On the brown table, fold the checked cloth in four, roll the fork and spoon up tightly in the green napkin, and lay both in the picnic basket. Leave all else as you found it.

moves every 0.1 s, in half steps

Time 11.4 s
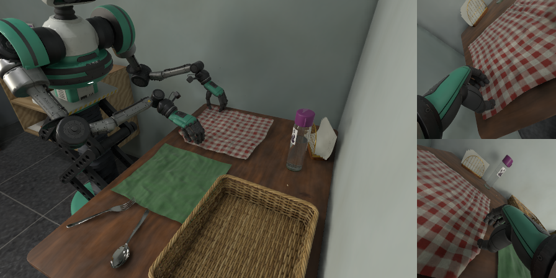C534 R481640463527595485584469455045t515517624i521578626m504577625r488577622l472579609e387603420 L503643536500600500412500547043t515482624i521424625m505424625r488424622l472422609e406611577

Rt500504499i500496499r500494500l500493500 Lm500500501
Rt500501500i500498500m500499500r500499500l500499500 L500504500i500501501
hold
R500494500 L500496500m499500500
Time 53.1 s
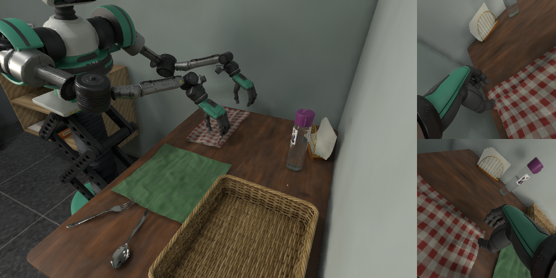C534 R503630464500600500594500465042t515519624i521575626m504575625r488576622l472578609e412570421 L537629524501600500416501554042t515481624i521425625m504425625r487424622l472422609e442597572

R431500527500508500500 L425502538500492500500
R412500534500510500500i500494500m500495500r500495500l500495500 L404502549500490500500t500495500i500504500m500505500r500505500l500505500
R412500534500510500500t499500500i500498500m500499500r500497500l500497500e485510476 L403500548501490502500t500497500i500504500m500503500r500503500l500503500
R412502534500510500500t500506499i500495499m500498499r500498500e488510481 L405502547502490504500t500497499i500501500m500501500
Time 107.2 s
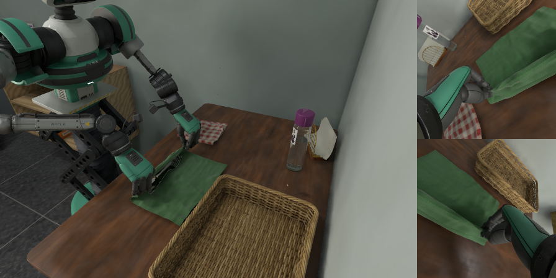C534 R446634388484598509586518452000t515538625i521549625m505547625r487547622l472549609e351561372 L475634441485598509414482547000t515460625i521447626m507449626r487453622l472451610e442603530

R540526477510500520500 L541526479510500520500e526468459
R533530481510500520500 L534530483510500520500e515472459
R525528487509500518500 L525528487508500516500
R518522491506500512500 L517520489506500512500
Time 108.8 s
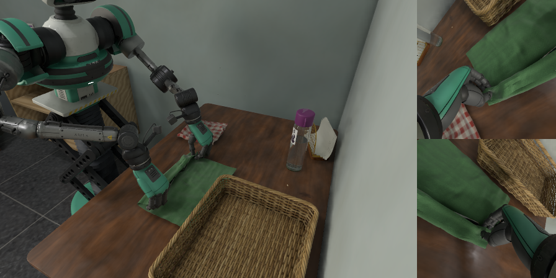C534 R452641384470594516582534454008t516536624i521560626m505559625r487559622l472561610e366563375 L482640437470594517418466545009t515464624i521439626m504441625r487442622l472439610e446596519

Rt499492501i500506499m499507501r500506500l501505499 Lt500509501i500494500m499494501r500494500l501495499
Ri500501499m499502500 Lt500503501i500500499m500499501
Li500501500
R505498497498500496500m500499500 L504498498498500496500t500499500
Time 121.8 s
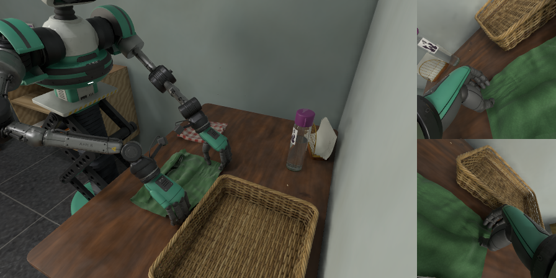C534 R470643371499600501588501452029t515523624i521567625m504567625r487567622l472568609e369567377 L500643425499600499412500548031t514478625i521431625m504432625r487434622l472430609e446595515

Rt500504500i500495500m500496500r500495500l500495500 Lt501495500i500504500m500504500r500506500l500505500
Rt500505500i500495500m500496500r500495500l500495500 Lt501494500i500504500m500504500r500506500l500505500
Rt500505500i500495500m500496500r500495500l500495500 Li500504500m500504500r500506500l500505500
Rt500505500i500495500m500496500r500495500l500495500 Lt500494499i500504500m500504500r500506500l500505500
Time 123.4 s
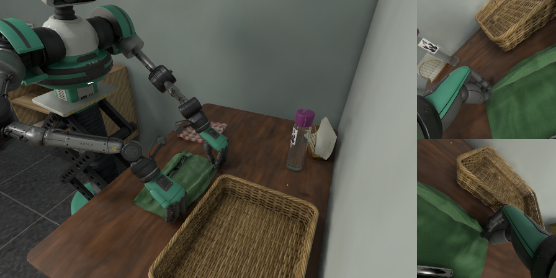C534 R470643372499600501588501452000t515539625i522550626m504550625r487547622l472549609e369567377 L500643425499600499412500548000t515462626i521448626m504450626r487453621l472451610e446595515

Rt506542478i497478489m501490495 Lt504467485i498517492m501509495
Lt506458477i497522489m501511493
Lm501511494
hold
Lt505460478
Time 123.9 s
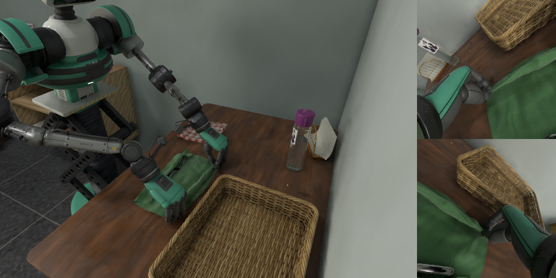C534 R470643372499600501588501452000t515540625i521551626m504550625r487547622l472549609e369567377 L501643425500600499412500548000t515460625i522448626m505450626r487453621l472451610e446595515

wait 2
R498502501 L497502504
R496488502500500500500 L493488504503500501500
R494466505499500498500 L487468505
R485446510 L480448508
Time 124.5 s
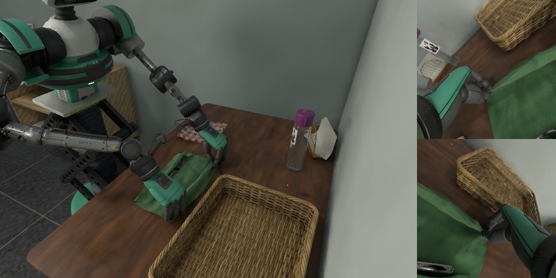C534 R470640372499600501588501452000t515540625i521551626m504550625r487547622l472549609e367566376 L499640425499600501412499548000t515459625i522448626m505449626r487453621l472451610e446595516

R471438517499500498500 L468440516499500498500
R460442523498500496500 L460442523
R444456531497500495500 L446454530500500496500
R432472537496500493500e433480487 L432470537498500492500
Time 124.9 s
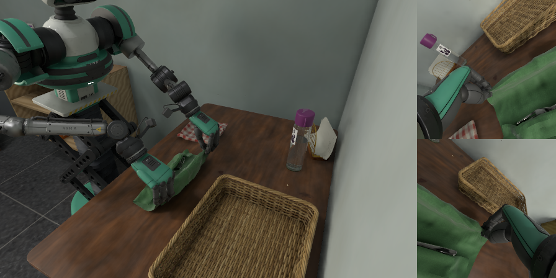C534 R462629377502600499587498452000t515540625i521551626m504550625r487547622l472549609e357562373 L491629429501600500412501548000t515459625i522448626m505449626r487453621l472451610e446598522

R423486542495500491500 L423484542495500491500
R421494543494500492500 L419494544495500489500e481532559
R421510543493500490500 L421508543494500488500e479532560
R428520539493500486500 L426520540493500486500e475530560
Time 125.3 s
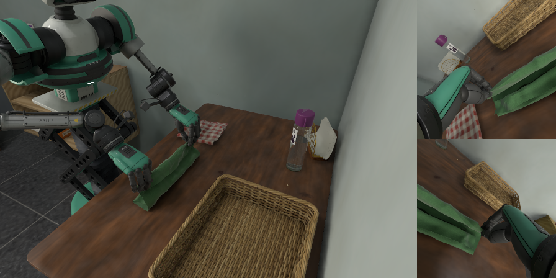C534 R446627385509599494587489452000t515540625i521551626m504550625r487547622l472549609e342559372 L475627438510599495413511548000t515459625i522448626m505449626r487453621l472451610e442605535

R435532536492500484500 L435532536492500484500
R440540533492500484500 L440538533492500484500
R446542530493500486500 L446540530493500486500
R453538526493500486500 L453538526493500486500
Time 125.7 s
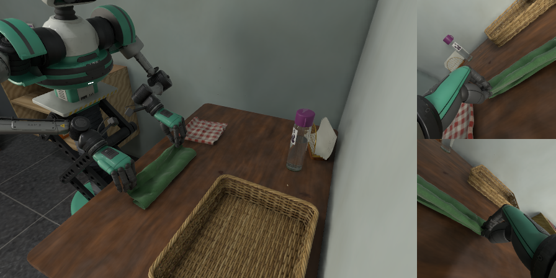C534 R434634392521597488585476453000t515540625i521550626m504550625r487547622l472549609e332561373 L463633445521597489415523547000t515459625i522448626m505449626r487453621l472451610e435610546

R458534524494500488500 L458536524494500488500
R464530521495500489500 L462532522495500489500
R470526516495500491500 L468524516495500491500
R477518512 L477518512497500495500
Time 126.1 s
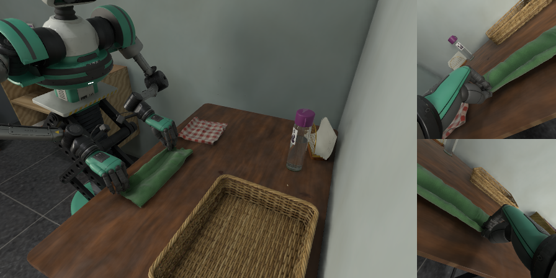C534 R426640396529594484582467454000t515540625i521550626m504550625r487547622l472549609e328562374 L455640449529595485417532546000t515459625i522448626m505449626r487453621l472451610e430612553

R488510506 L488510506
hold
L500500500500500500500
R500500500
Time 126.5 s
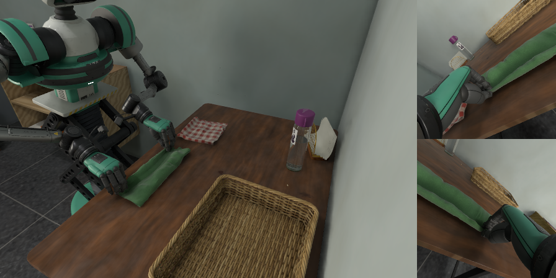C534 R425642397529594484582467454000t515540625i521550626m504550625r487547622l472549609e328563375 L453641450529594484417533545000t515459625i522448626m505449626r487453621l472451610e429612554

R500500500497500499500t506538479i497478489 Lt505462478
Rt504528486i498485493m500495496r500504500l500504500 Lt503472486i497515493m499507496r500496501l500496500
Rt502508496i499500499m500505499r500511501l499509501 Lt501493496i499499499m499496498r500489501l500490500
Rt500492500i499511501m500511500r500513500l499515501 Lt501508500i501489501m499489500r500486500l500486500
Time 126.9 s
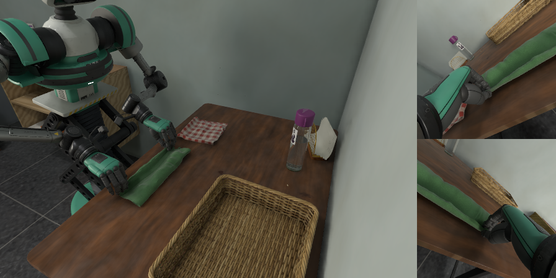C534 R425642397530594483582466454000t514541624i521553626m504554624r487554622l472556610e328563375 L453641450529594484417533545000t515458624i519445626m504447625r487446622l472444609e429612554

Rt501489500i499511499m500511500r501508499l500509500 Lt501511500i503489500m500489500r501489500l500491500
Rt501488501i500510499m500508501r500507499l501505499 Lt500512501i501493499l500493500
Rt500495500i500504499m500502500r500504500l501503499 Lt500505500i500499499
Rt500496500i500501500 Lr500499500
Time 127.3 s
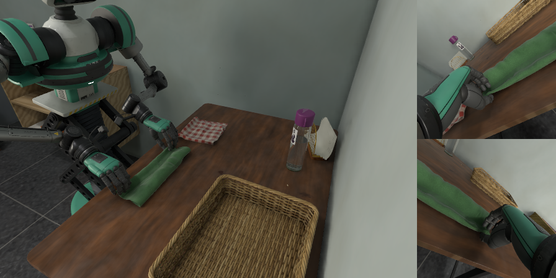C534 R425642397530594483582466454016t515532624i521563625m504563625r488562621l473564609e328563375 L453641450529594484417533545017t515469624i521437625m504437625r488438622l472435610e429612554

R498496501m500499500 L500496500
R498470501t500497501i500499500 L501472502m500501500e512494496
R502442499502500504500t500499501 L504444500502500504500e519492488
R526432485508500516500t500501500 L527432486507500514500e528488463
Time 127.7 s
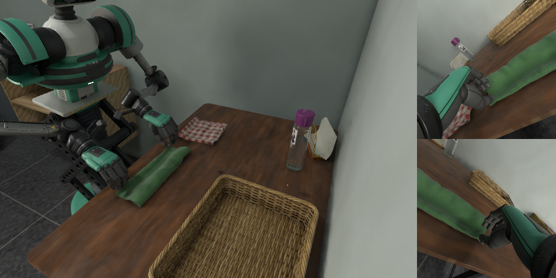C534 R425634397527595484583468454018t515530624i521562625m504562625r488563622l473565609e326560375 L454634450528595485417531546016t515469624i521438625m504438625r488437622l472435610e431612553

R553438468515500528500 L555438472515500528500e537484436
R578454455521498536500 L580454459519500537500e547476415
R586470453523498540500t500501500 L588472453521500541500
R561482471516498528500e567498490 L560486467515500528500
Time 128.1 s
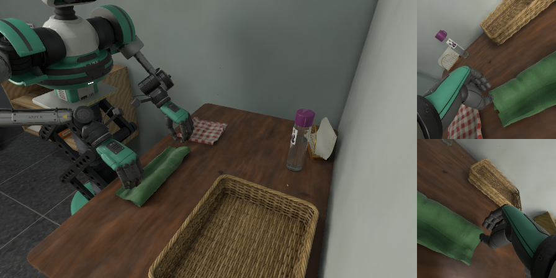C534 R438627389505600496587493452016t515531624i521562625m504562625r488563622l473565609e336559372 L468626443506600497412506548016t515469624i521438625m504438625r488437622l472435610e439607537

R525490492508500512500 L523492488506500512500
hold
hold
hold
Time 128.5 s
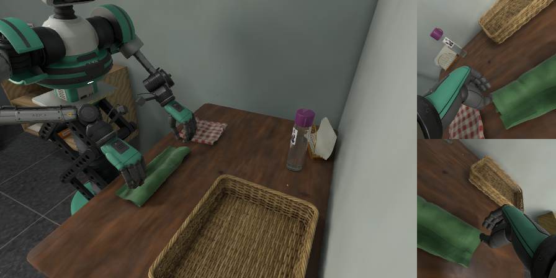C534 R440625388500600499588499452016t515531624i521562625m504562625r488563622l473565609e340558372 L470625442500600500412500548016t515469624i521438625m504438625r488437622l472435610e441605534

hold
L502502499
R500500500
R500500500 L500500500
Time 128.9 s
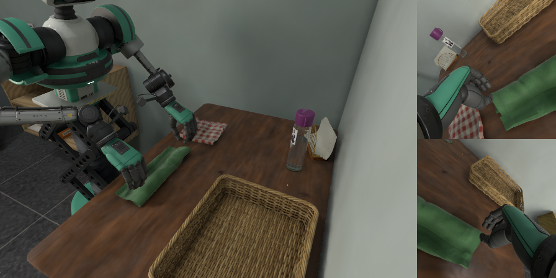C534 R441625388500600499588499452016t515531624i521562625m504562625r488563622l473565609e340558372 L470626442500600500412500548016t515469624i521438625m504438625r488437622l472435610e441605534

hold
hold
R498518501t500497500i500503500m500503500r500503500l500503500 L496516502t500503500i500497500m500497500r500497500l501498500
R496536502500498500500t500491500i500509500m500509500r500509500l500508500 L494534505t500508500i500492500m500491500r500492500l501492500
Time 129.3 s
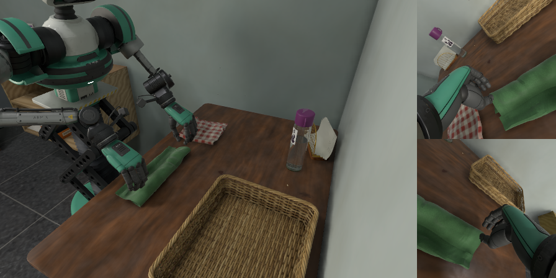C534 R441628388500600500588499452019t515530624i521564625m504564625r488565622l473567609e340558372 L470628442500600500412500548020t515471624i521436625m504436625r488435622l472433610e440605534

R495552503t500486500i500513500m500514500r500513500l500513500 L491552509t500513500i500487500m500486500r500487500l500488500
R494560501501498502500 L489558510l500489500
R496558500t500494500 L492556506i500494500
R498546501m500501500r500502500 L495548503
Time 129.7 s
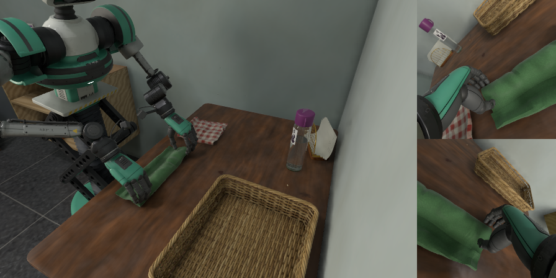C534 R440640388499600500588500453044t515518624i521576625m504577625r488576622l473579609e342562372 L468639443500600500412500548043t515482624i521424625m504424625r488424622l473421610e437608538

R498534501 L498534501
R498524501 L499524503
hold
R498506501 L498506501
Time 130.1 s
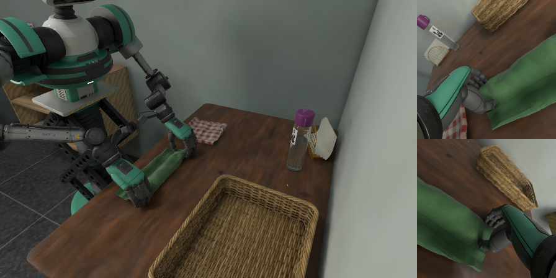C534 R439643388500600500588500453044t515517624i521576625m504576625r488577622l473579609e343564373 L468643443500600500412500548043t515482624i521424625m504423625r488423622l473421610e435609539

hold
hold
Rt500503500i500498500m500498500r500497500l500496500 Lt500499501i500503500m500503500r500503500l500501500
Rt500505500i500496500m500496500r500495500l500494500 Lt500496501i500505500m500505500r500506500l500503500
Rm500496500r500495500l500494500 Li500505500m500505500
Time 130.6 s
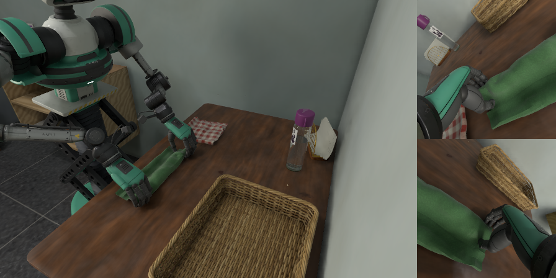C534 R439643389500600500588500453041t514518624i521574625m504574625r488574622l473575609e343564373 L468643443500600500412500548040t515481624i521426625m504426625r488426622l473422610e435609539

Ri500496500m500496500r500495500l500495500 Lt500495500i500505500m500505500r500506500l500503500
Rt501504500i500496500m500496500r500495500l500495500 Lt500495500i500505500m500505500r500506500l500503500
Rt501504500i500496500m500496500r500495500l500495500 Lt500495500i500505500m500505500r500506500l500503500
Rt501505500i500496500m500496500r500495500l500495500 Lt501495500i500505500m500505500r500506500l500504500
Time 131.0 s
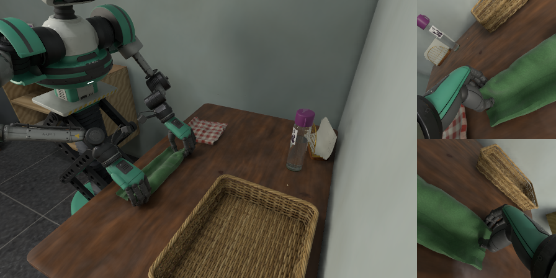C534 R439643389500600500588500453033t515521624i521568625m504568625r488567622l473568609e343564373 L468643443500600500412500548028t514477625i521434625m504433625r488435622l472427610e435609539

Ri500496500m500496500r500495500l500495500 Lt501494500i500505500m500505500r500506500l500504500
Rt500505500i500496500m500496500r500495500l500495500 Lt501494500i500505500m500505500r500506500l500504500
Rt500505500i500496500m500496500r500495500l500495500 Lt501494500i500505500m500505500r500506500l500505500
Rt500506500i500496500m500496500r500495500l500496500 Lt501494500i500506500m500505500r500506500l500505500
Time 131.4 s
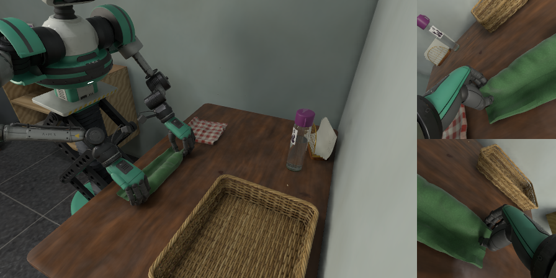C534 R439643389500600500588500453025t514524625i521564625m504563625r488560622l473561609e343564373 L468642443500600500412500548016t515471625i521440626m504440625r488443622l472432610e435609539

Rt501506500i500496500m500496500r500495500l500496500 Lt500494500i500506500m500505500r500506500l500506500
Rt501507500i500496500m500496500r500495500l500495500 Lt500494500i500506500m500505500r500506499l500506500
Rt501507500i500496500m500496500r500495500 Lt500494500i500506500m500506500r500506499l500506500
Rt500507500i500495500m500496500r500495500l500495500 Lt501494500i500507500m500506500r500505500l500506500
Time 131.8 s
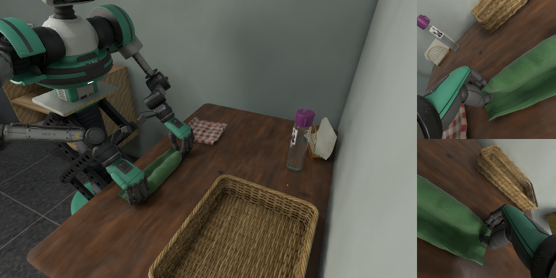C534 R439643389500600500588500453014t515529625i521559625m504558625r488554622l473556609e343564373 L468642443500600500412500548004t514465625i521446626m504446626r488450621l472440610e435609539

Rt500507499i500495500m500496500r500494500l500495500 Lt501493499i500507498m500506499l500506499
Rt500507499i500495500m500496500r500494500l500495500 Lt501497499m500507499r500502500l500506499
Rt500507500i500495500m500496500l500496500 L503508501t501488496i499507497m501504498l501508500
Ri500495500m500496500 Lt503473490i499513495m501507496
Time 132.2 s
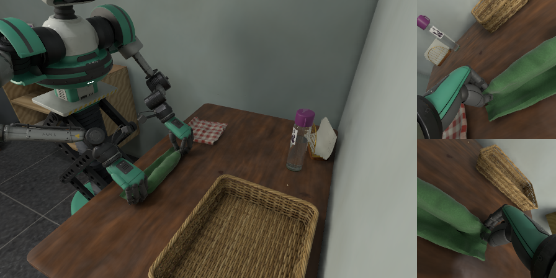C534 R440643389500600500588500453003t515535625i521554626m504554625r487548622l472550609e343564373 L468642443500600500412500548001t514466625i521451625m504450626r488453622l472449610e435609539

Rt500506500i500494499m500495500 Lt505460481i498519491m501509494
Rt500502499i500493498m500494500 Lt506457479i496520490m501511494
Ri500496499m500494499 Li495520490
Rt501519494i499490496m500496497 Lt506459478
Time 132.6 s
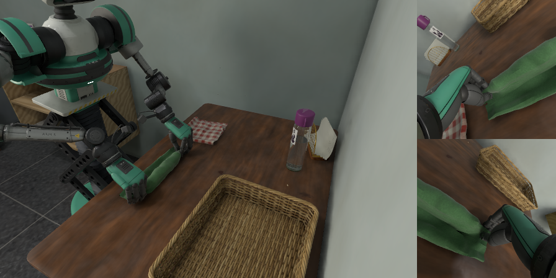C534 R440643389500600500588500453002t515534625i521552626m504550626r487547622l473549609e343564373 L468642443500600500412500548000t514463625i522450626m502450626r488453622l473451609e435609539

Rt503533487i498483493m501494496 Lt506459478i496522489
Rt505543478i497478489m501491494
Rm501489494
hold
Lt506458478i496523488m503512494
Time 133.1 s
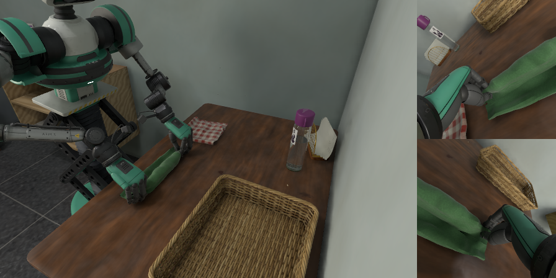C534 R440643389500600500588500453000t516537625i522552626m504552626r487547622l473549609e343564373 L468642443500600500412500548000t514463625i522450626m502450626r488453622l473451609e435609539

hold
hold
R499498498 L503498501
R499486498 L504486498500498500500
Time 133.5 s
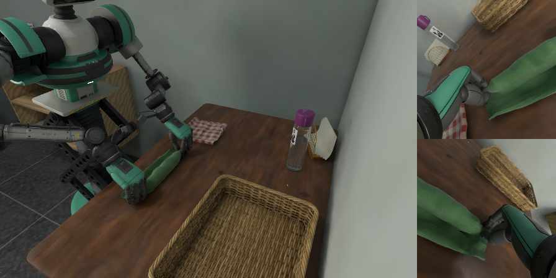C534 R439643389500600500588500453000t516537625i522552626m504552626r487547622l473549609e343564373 L468642443500600500412500548000t515463625i522449626m506449626r488453622l473451609e435609539

R506466495 L509468491
R514448488 L514450484e520486474
R522440477500502500500 L523440475e528478463
R531442468 L533440467501500502500
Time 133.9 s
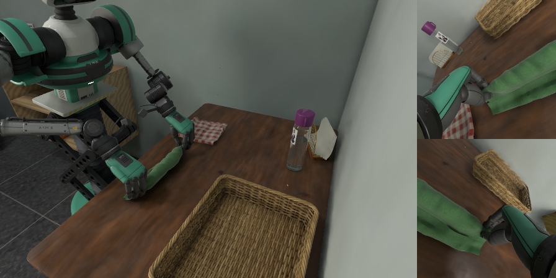C534 R442634386500600500588500453000t516537625i522552626m504552626r487547622l473549609e342561372 L471634440500600500412500547000t515462625i522449626m506449626r488453622l473451609e439607534

R539444462e521480496 L538442460
R540448459 L540448459
R541454457 L540456459
R542462456 L541462457
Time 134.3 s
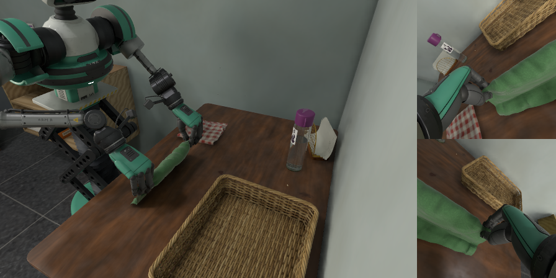C534 R450623378499600500588501452000t516537625i522552626m504552626r487547622l473549609e347558371 L479623432499600500412499547000t515462625i522449626m506449626r488453622l473451609e444600523

R544472455 L543472453
R545478452 L545478452
R539488458 L539486458
R530492467 L530492467
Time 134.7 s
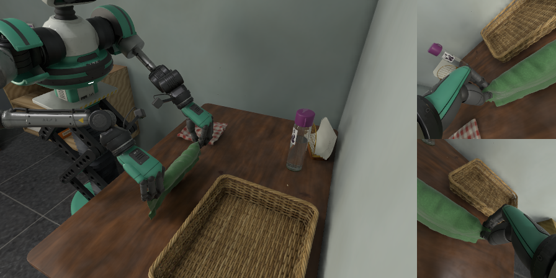C534 R459619368499600500588501452000t516537625i522552626m504552626r487547622l473549609e354558372 L488618422499600501412499547000t515462625i522449626m506449626r488453622l473451609e446593513

R517496480 L518496482
L506498495
hold
hold
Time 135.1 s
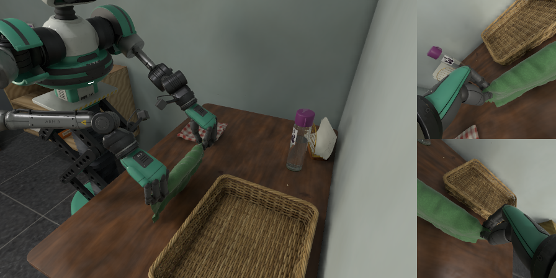C534 R462618366499600500588500452000t516537625i522552626m504552626r487547622l473549609e356558372 L491618419500600500412500547000t515462625i522449626m506449626r488453622l473451609e446591511

R500500500
L500500500
R498502501 L500502500
R495512503 L495512503
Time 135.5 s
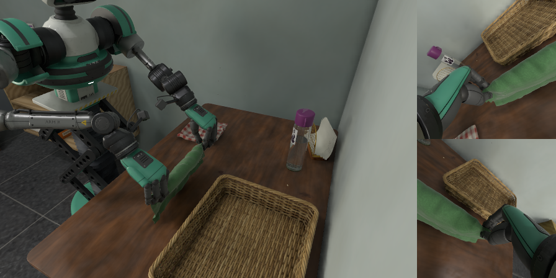C534 R462619366500600500588500452000t516537625i522552626m504552626r487547622l473549609e356558372 L491618419500600500412500547000t515462625i522449626m506449626r488453622l473451609e446591511

R489526505 L489528505
R482540509502498499500 L483542511
R475548513e481506498 L476548515499500498500
R468550516 L469548518
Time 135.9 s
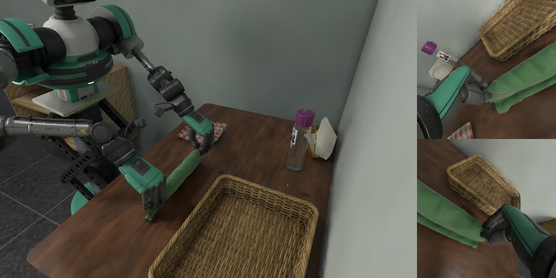C534 R458626367500600501588500453000t516537625i522552626m504552626r487547622l473549609e353560372 L487626421500600500412500547000t515462625i522449626m506449626r488453622l473451609e444596514

R465544520 L465546520
R463540519 L463540519e488522529
R465534520 L464536518
R466530517 L468532516
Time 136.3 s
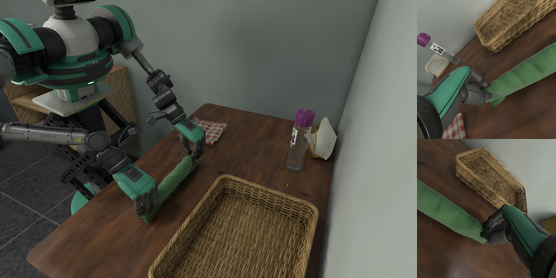C534 R451635371500600501588500453000t516537625i522552626m504552626r487547622l473549609e348561372 L480634425501600500412501547000t515462625i522449626m506449626r488453622l473451609e441601520

R471528517 L472528516
R475524513 L476522515
R482516509 L482516509
R489508505 L491508505
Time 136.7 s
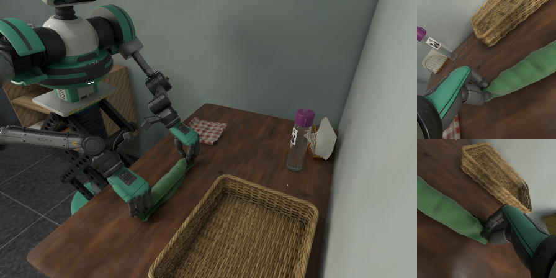C534 R446640374500600501588500453000t516537625i522552626m504552626r487547622l473549609e345562372 L475639428501600500412501547000t515462625i522449626m506449626r488453622l473451609e438604523

L496502502
hold
hold
hold
